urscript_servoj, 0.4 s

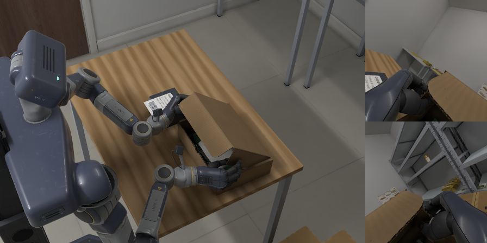R joints 54 23 -98 101 -63 -70 154, 559 -151 131, 95 22 -21, 27 -93 23, 8, tips 17 35 124, 22 60 126, 4 55 125, -12 51 120, -27 54 109. L joints 41 52 -111 99 -41 -84 173, 579 125 137, 92 -35 -20, -39 -89 -23, 0, tips 17 -41 124, 22 -56 126, 4 -52 124, -12 -49 121, -27 -49 109. Torso joints 556. Base. Camera -40 -885 1380, 32 58 -75, 88 -48 0
servoj([0.9456, 0.3957, -1.7108, 1.7593, -1.1049, -1.2280, 2.6894]) # right
rq_move(233) # right
set_thumb([0.017, 0.035, 0.124]) # right
set_index([0.022, 0.060, 0.126]) # right
set_middle([0.004, 0.055, 0.125]) # right
set_ring([-0.012, 0.051, 0.120]) # right
set_little([-0.027, 0.054, 0.109]) # right
servoj([0.7171, 0.9159, -1.9302, 1.7297, -0.7173, -1.4646, 3.0156]) # left
rq_move(255) # left
set_thumb([0.017, -0.041, 0.124]) # left
set_index([0.022, -0.056, 0.126]) # left
set_middle([0.004, -0.052, 0.124]) # left
set_ring([-0.012, -0.049, 0.121]) # left
set_little([-0.027, -0.049, 0.109]) # left
set_torso([0.556])
set_base([0.000, 0.000, 0.0000])

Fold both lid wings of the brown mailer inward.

servoj([1.1142, 0.3890, -1.9213, 1.8314, -1.1411, -1.2739, 2.6974]) # right
rq_move(182) # right
set_thumb([0.016, 0.026, 0.124]) # right
set_index([0.021, 0.068, 0.125]) # right
set_middle([0.004, 0.068, 0.125]) # right
set_ring([-0.013, 0.067, 0.122]) # right
set_little([-0.027, 0.069, 0.109]) # right
servoj([0.7149, 0.9170, -1.9319, 1.7269, -0.7061, -1.4597, 3.0043]) # left
set_thumb([0.013, -0.057, 0.117]) # left
set_index([0.020, -0.038, 0.118]) # left
set_middle([0.004, -0.048, 0.122]) # left
